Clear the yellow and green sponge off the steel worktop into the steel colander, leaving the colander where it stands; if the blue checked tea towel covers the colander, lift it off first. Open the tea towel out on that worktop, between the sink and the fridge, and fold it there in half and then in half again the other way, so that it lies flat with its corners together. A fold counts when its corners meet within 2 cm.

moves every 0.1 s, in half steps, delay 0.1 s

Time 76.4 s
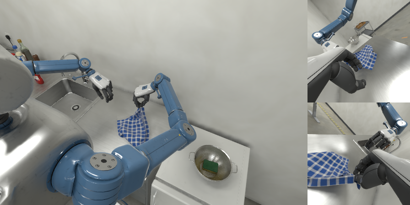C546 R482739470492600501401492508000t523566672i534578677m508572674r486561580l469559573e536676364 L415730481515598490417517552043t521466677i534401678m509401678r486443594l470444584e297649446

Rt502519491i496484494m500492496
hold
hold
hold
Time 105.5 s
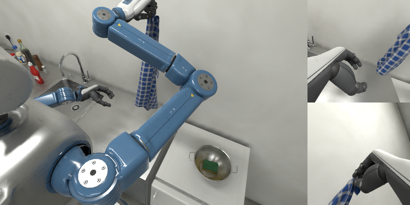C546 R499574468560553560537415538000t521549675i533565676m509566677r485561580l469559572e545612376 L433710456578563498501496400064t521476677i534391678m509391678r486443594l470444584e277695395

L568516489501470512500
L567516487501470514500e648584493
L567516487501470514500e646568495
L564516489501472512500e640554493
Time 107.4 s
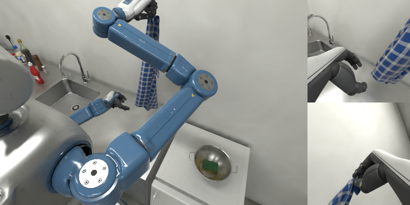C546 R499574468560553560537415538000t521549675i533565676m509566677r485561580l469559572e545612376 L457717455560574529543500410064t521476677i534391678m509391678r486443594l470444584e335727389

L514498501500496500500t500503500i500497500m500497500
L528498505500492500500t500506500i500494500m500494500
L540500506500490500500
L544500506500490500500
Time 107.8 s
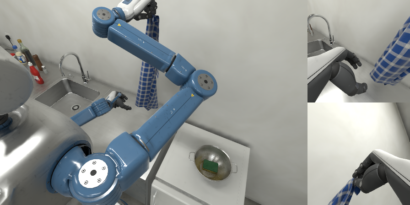C546 R499574468560553560537415538000t521549675i533565676m509566677r485561580l469559572e544612376 L460717456560574531546500411072t521480677i534387678m509386678r486443594l470444584e340727389

L544500506500488500500e564500507
L540498508502488500500e561498509
L532498508e547496510
L526498507500498500500
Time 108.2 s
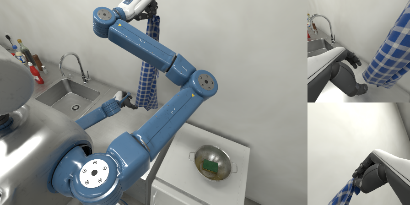C546 R499574468560553560538415538000t521549675i533565676m509566677r485561580l469559572e544611376 L470717459557574536553500415076t521482677i534385678m509385678r486443594l470444584e353728389

L522496509
L524498509
L522498509
L520498509
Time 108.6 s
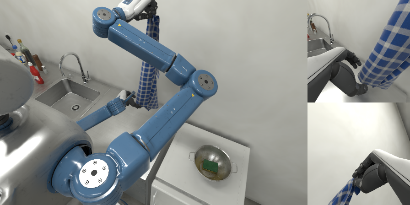C546 R499574468560553560538415538000t521549675i533565676m509566677r485561580l469559572e544611376 L476718461557574536553500415076t521482677i534385678m509385678r486443594l470444584e360727391

hold
hold
hold
L498498498t500495500i500504500m500503500
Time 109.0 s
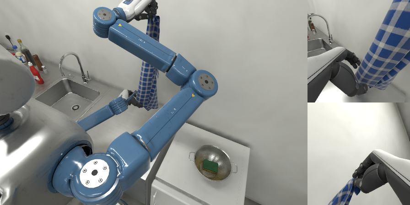C546 R499574468560553560538415538000t521549675i533565676m509566677r485561580l469559572e544611376 L477717462557574536553500415076t521482677i534385678m509385678r486443594l470444584e362727391

Lt500493500i500505500m500505500
Li500505500
Lt500496500i500505500m500505500
Lt500497500i500505500m500505500
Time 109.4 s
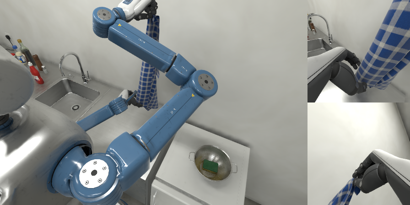C546 R499574468560553560538415538000t521549675i533565676m509566677r485561580l469559572e544611376 L477718462557574536553500415065t521475677i534390678m509389678r486443594l470444584e362727391

Lt500497500i500505500m500505500
Lt500496500i500506500m500505500
Lt500496500i500505500m500505500
Lt500496500i500505500m500505500
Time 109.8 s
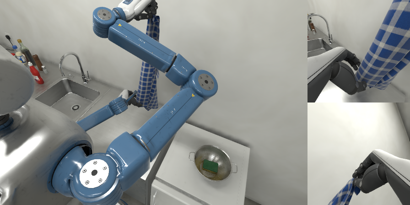C546 R499574468560553560538415538000t521549675i533565676m509566677r485561580l469559572e544612376 L477718462557574536553500415054t521472677i534397678m509396678r486443594l470444584e362727391

Lt500496500i500506500m500505500
Lt500496500i500506500m500505500
Lt500496500i500506500m500505500
Lt500496500i500506500m500505500
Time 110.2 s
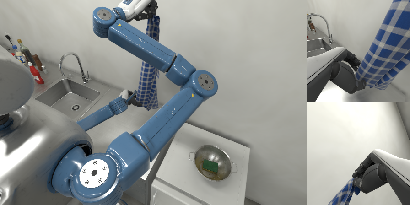C546 R499574468560553560538415538000t521549675i533565676m509566677r485561580l469559572e544612376 L477718462557574536553500415043t522467677i534404678m508402678r486443594l470444584e362727391

Lt500495500i500506500m500505500
Lt500495500i500506500m500505500
Lt500495500i500506500m500505500
Lt500495500i500506500m500505500
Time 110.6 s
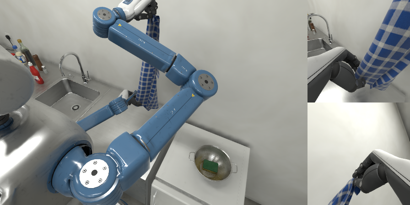C546 R499574468560553560538415538000t521549675i533565676m509566677r485561580l469559572e544612376 L477718462557574536553500415031t522462677i534411678m508408678r486443594l470444584e362727391

Lt500495500i500506500m500505500
Lt500495500i500506500m500505500
Lt499495500i500506500m500505500
Lt499495500i500506500m500505500
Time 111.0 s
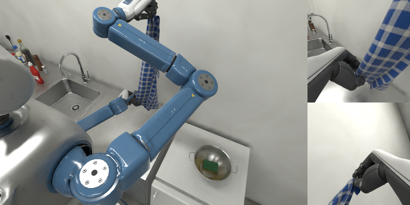C546 R499574468560553560538415538000t521549675i533565676m509566677r485561580l469559572e544612376 L477718462557574536553500415018t522456677i534419678m508415678r486443594l470444584e362727391

Lt500495500i500506500m501505500
Lt500495500i500507500m501505500
Lt500494500i500507499m500505500
Lt500494500m500505500
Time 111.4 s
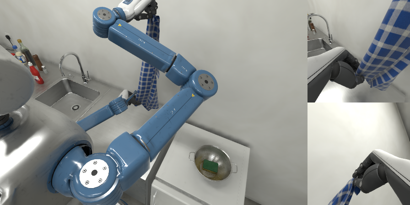C546 R499574468560553560538415538000t521549675i533565676m509566677r485561580l469559572e544612376 L477718462557574536553500415003t521449677i534427679m509422678r486443594l470444584e362727391

Lt500494500m500505500
Lt500493500m500506500
Lt500492499m500506499
Lt501490497i498505499m499505498
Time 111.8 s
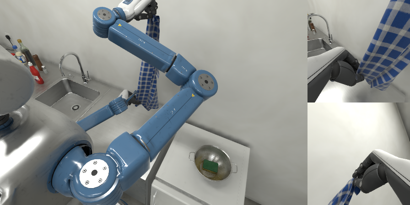C546 R499574468560553560538415538000t521548675i533565676m509566677r485561580l469559572e544612376 L477718462557574536553500415000t521447678i535428678m509425679r486443594l470444584e362727391

Lt502476492i496512496m499511494r500500497l500500497
Lt504465486i494518493m498516491r500500496l501500496
Lt504461483i494519492m498517490r500500496
Lm498517491r500500496l501499496
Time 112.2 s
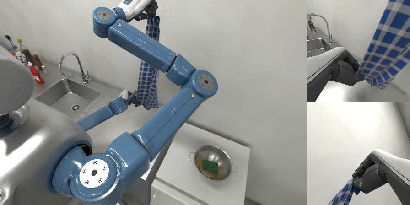C546 R499574468560553560538415538000t521548675i533565676m509566677r485561580l469559572e544612376 L477718462557574536553500415000t521446678i534429679m509427678r486443590l470444581e362727391

Lr500500496
Lt505462484r500499496l501499497
Lr500499496l500499497
Lr500499496l500499497
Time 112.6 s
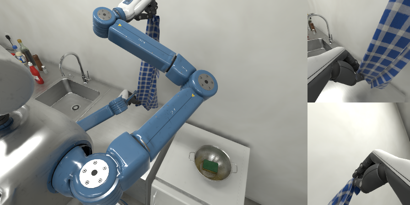C546 R499574468560553560538415538000t521548675i533565676m509566677r485561580l469559572e544612376 L477718462557574536553500415000t522445678i533428679m513427678r486443586l470443577e362727391

Lr499499496l500499497
Lr499499496l500499497
Lr499499497
Lr500498498l500499498
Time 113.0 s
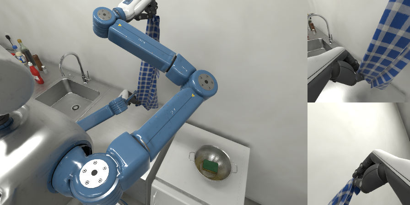C546 R499574468560553560538415538000t521548675i533565676m509566677r485561580l469559572e545612376 L477718462557574536553500415000t522445678i533428679m513427678r486442581l469442573e362727391

hold
L498498500r500498499
hold
hold
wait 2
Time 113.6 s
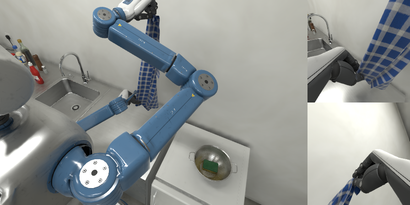C546 R499574468560553560538415538000t521548675i533565676m509566677r485561580l469559572e545612376 L477718463557574536553500415000t521445678i533428679m512427678r486439579l469441572e362727391

hold
hold
R506498496500498500500 L492486502500502502500
R514500495498494502500 L484472509500506506500e495488530
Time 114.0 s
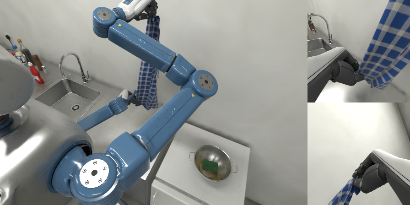C546 R499574468559553560537415538000t521549675i533565676m509566677r485561580l469559572e545612376 L477717463556575535553500415000t521445678i533428679m512427678r486439579l469441572e361727391

R520502495496494504500 L479456519502512510500e492480548
R520502495496494504500 L475444525503514514500e491474557
R520504495498494502500 L467434532501516518500e491468564
R518506495498492502500 L464426534501518520500e489462571
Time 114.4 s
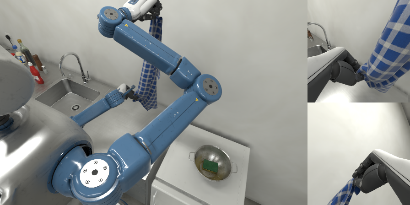C546 R503575468556556561538417541000t521549675i533565676m509566677r485561580l469559572e548614373 L472708467553579532546505411000t521445678i533428679m512427678r486439579l469441572e359723399

R516508495498492502500 L462424534503520520500e487458573
R516508495496492504500 L462422534503520518500e487454571
R518516495496494504500 L460424538501520520500e487452571
R524526497496496504500 L458428542501520520500e483448569
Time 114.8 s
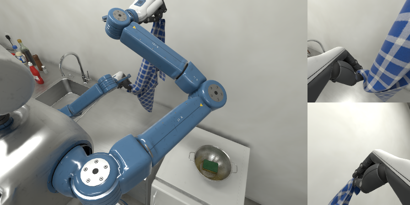C546 R507578467551559563537419546000t521548675i533565676m509566677r485561580l469559572e552617368 L464693474545585526531512406000t521445678i533428679m512427678r486439579l469441572e356715414

R526550501494496504500 L458436544503522520500e475448565
R530570503492496504500 L454444550505522522500e467448560
R532588502490494506500 L451458556509520520500e454454548
R536596502488494507500 L449468558515518517500e440458537
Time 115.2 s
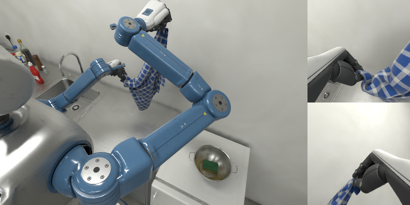C546 R513591468547563561538423551000t521548675i533565676m509566677r485561580l469559572e557624363 L454680485534591522513518403000t521445678i533428679m512427678r486439579l469441572e351704427

R536598502488494507500 L447482561517516517500e429466525
R534598502488492509500 L445488563519516515500e425468518
R534598502488492509500 L445498565517516513500e422472512
R534598504490494508500 L447502567517516513500e426474506
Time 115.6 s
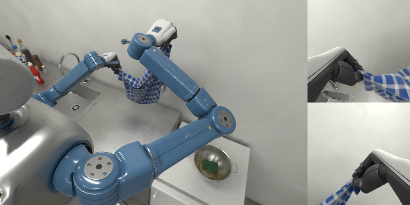C546 R521616469539572557539431560000t521548675i533565676m509566677r485561580l469559572e564639350 L441677500524592530496532405000t521445678i533429679m512427678r486439579l469441572e332694434

R534598504490494508500 L447504567517514513500e428474501
R536600504488494507500 L447506567519514513500e430472499
R538600504488494507500 L447506565519516515500
R536598504490492508500e512534453 L447504565517516515500
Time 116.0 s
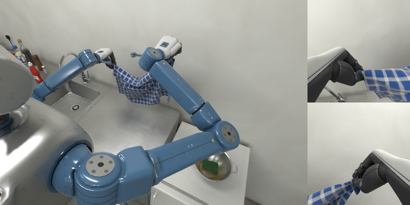C546 R529638471533579552540438568000t521548675i533565676m509566677r485561580l469559572e568649339 L429679516517591538481541411000t521446678i533429679m512427678r486439579l469441572e317687435

R536598502490492508500e510530455 L447504565517516513500
R536596502490494506500e506528462 L449504564517514511500
R532590502490494506500 L453504556517512511500
R530580503492494506500 L460504546514512509500
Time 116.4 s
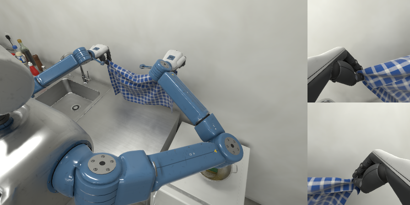C546 R535657472527584548540445574000t521549675i533565676m509566677r485561580l469559572e569653332 L419679529512588545468547417000t521446678i533429679m512427678r486439579l469441572e307682434

R524562501494496506500 L472504533510510508500
R516540499496498504500 L481504521506506504500
R508516498 L492502508504502502500
L496500500
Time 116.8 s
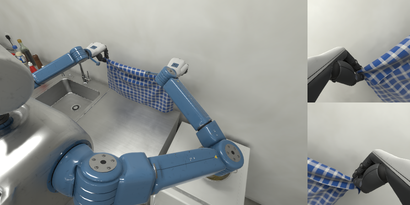C546 R539670472523586545539450577000t521549675i533565676m509566677r485561580l469559572e570658326 L414680536510586550461549422000t521446678i533429678m512427678r486439579l469441572e300678433

R500496496500500500500
hold
hold
hold
